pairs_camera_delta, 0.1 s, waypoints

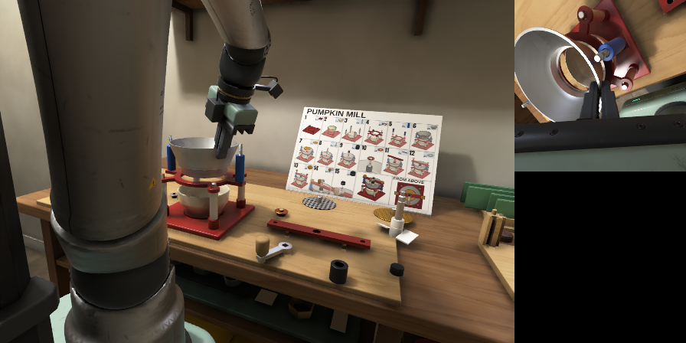R -77 -42 609, -28 80 54, 54 59 -60, 3. Base. Camera 1117, 5 -96 -26

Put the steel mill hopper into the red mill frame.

position x=-2 y=+4 z=+1 rotation rx=+0.3 ry=-0.1 rz=+0.6 grip=-3 | base forward=+0 left=+1 turn_left=+0.0
